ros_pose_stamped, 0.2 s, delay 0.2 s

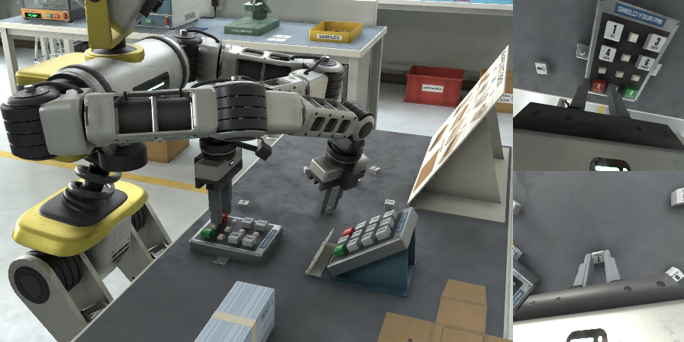R 389 184 19, -25 16 -96, 55 83 0, 20. L 220 37 42, 0 0 -100, 0 -100 0, 32. Base. Camera 670 -878 588, -35 84 -41, 93 38 -1
right_pose: {position: {x: 0.3892, y: 0.1842, z: 0.0190}, orientation: {x: -0.284, y: -0.947, z: -0.043, w: 0.143}}
right_gripper: {position: 0.0200}
left_pose: {position: {x: 0.2199, y: 0.0366, z: 0.0422}, orientation: {x: -1.000, y: -0.002, z: 0.000, w: 0.001}}
left_gripper: {position: 0.0325}
base: {forward: 0.0000, left: 0.0000, turn_left: 0.000}

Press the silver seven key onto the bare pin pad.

right_pose: {position: {x: 0.3894, y: 0.1840, z: 0.0194}, orientation: {x: -0.284, y: -0.947, z: -0.043, w: 0.142}}
right_gripper: {position: 0.0000}
left_pose: {position: {x: 0.2200, y: 0.0366, z: 0.0490}, orientation: {x: -1.000, y: -0.002, z: 0.000, w: 0.001}}
left_gripper: {position: 0.0248}
